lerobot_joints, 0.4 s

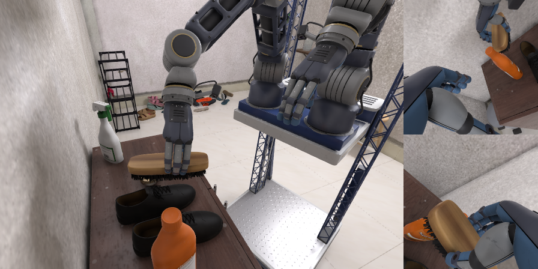R joints -24 37 -18 87 56 37 -86, 793 49 316, 11 -8 -99, 58 82 0, 44, tips 13 9 105, 18 65 106, 4 65 106, -10 65 103. L joints -2 -6 -12 126 12 23 -19, 600 176 420, 0 0 -100, -100 0 0, 81, tips 13 10 103, 18 -89 104, 3 -89 105, -11 -90 102. Torso joints 637. Camera 991 335 592, -57 -63 -52, -75 66 1
{"right_j1.pos": -23.5, "right_j2.pos": 37.3, "right_j3.pos": -18.4, "right_j4.pos": 86.6, "right_j5.pos": 56.2, "right_j6.pos": 37.2, "right_j7.pos": -85.9, "right_grip.pos": 54, "right_thumb_x.pos": 13.1, "right_thumb_y.pos": 9.1, "right_thumb_z.pos": 104.8, "right_index_x.pos": 18.1, "right_index_y.pos": 65.4, "right_index_z.pos": 105.6, "right_middle_x.pos": 3.8, "right_middle_y.pos": 65.4, "right_middle_z.pos": 105.5, "right_ring_x.pos": -10.4, "right_ring_y.pos": 65.1, "right_ring_z.pos": 102.6, "left_j1.pos": -2.2, "left_j2.pos": -5.6, "left_j3.pos": -11.8, "left_j4.pos": 125.9, "left_j5.pos": 12.1, "left_j6.pos": 23.4, "left_j7.pos": -19.4, "left_grip.pos": 100, "left_thumb_x.pos": 12.6, "left_thumb_y.pos": 10.3, "left_thumb_z.pos": 103.3, "left_index_x.pos": 17.8, "left_index_y.pos": -89.0, "left_index_z.pos": 104.3, "left_middle_x.pos": 3.4, "left_middle_y.pos": -89.5, "left_middle_z.pos": 105.3, "left_ring_x.pos": -10.6, "left_ring_y.pos": -90.1, "left_ring_z.pos": 102.1, "t1.pos": 637.2}

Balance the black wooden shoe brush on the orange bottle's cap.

{"right_j1.pos": -28.1, "right_j2.pos": 46.3, "right_j3.pos": -20.7, "right_j4.pos": 72.5, "right_j5.pos": 53.5, "right_j6.pos": 39.1, "right_j7.pos": -75.4, "right_grip.pos": 35, "right_thumb_x.pos": 14.2, "right_thumb_y.pos": 42.1, "right_thumb_z.pos": 96.7, "right_index_x.pos": 17.2, "right_index_y.pos": 48.8, "right_index_z.pos": 102.4, "right_middle_x.pos": 4.1, "right_middle_y.pos": 53.4, "right_middle_z.pos": 102.5, "right_ring_x.pos": -10.0, "right_ring_y.pos": 59.3, "right_ring_z.pos": 101.6, "left_j1.pos": -2.2, "left_j2.pos": -5.6, "left_j3.pos": -11.8, "left_j4.pos": 125.9, "left_j5.pos": 12.1, "left_j6.pos": 23.5, "left_j7.pos": -19.4, "left_grip.pos": 100, "left_thumb_x.pos": 12.6, "left_thumb_y.pos": 10.3, "left_thumb_z.pos": 103.3, "left_index_x.pos": 17.8, "left_index_y.pos": -89.0, "left_index_z.pos": 104.3, "left_middle_x.pos": 3.4, "left_middle_y.pos": -89.5, "left_middle_z.pos": 105.3, "left_ring_x.pos": -10.6, "left_ring_y.pos": -90.1, "left_ring_z.pos": 102.1, "t1.pos": 637.2}
